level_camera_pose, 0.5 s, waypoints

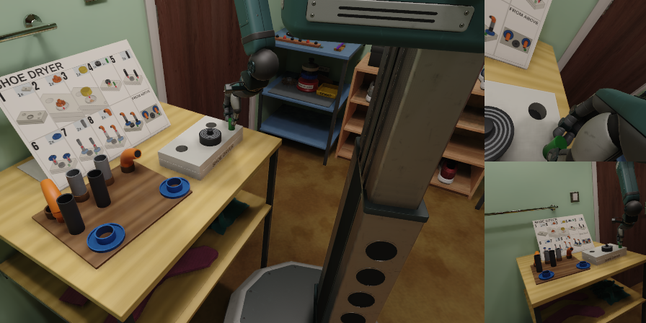R -23 491 891, -11 99 -4, -39 0 92, 14, tips 16 32 124, 23 60 125, 6 60 125. Base. Camera 577, 1 59 81, 100 -2 0
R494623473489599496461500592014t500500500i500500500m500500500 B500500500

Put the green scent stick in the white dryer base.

R494626473489599496461500592000t501509498i499495498m500496498
